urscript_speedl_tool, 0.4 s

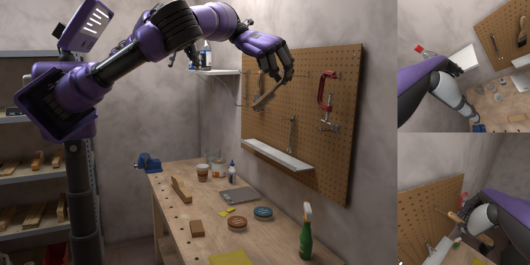R 344 71 1208, 45 89 12, 51 -15 -85, 14, tips 27 60 217, 42 101 219, 10 100 219, -18 75 98, -39 73 89. L -91 6 1895, 0 100 0, -84 0 -55, 168, tips 26 18 216, 37 -182 218, 7 -183 219, -22 -184 213, -49 -181 180. Camera 811, -1 24 97, 100 3 0

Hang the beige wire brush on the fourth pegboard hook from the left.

speedl(in_tool([-0.003, -0.001, 0.017, 0.00, 0.00, 0.00]), a=5) # right
rq_move(255) # right
set_thumb([-0.003, 0.000, 0.000]) # right
set_index([0.000, 0.000, 0.000]) # right
set_middle([0.000, 0.000, 0.000]) # right
set_ring([0.000, 0.000, 0.000]) # right
set_little([0.000, 0.000, 0.000]) # right
speedl(in_tool([0.000, 0.000, 0.000, 0.00, 0.00, 0.00]), a=5) # left
rq_move(0) # left
set_thumb([0.000, 0.000, 0.000]) # left
set_index([0.000, 0.000, 0.000]) # left
set_middle([0.000, 0.000, 0.000]) # left
set_ring([0.000, 0.000, 0.000]) # left
set_little([0.000, 0.000, 0.000]) # left
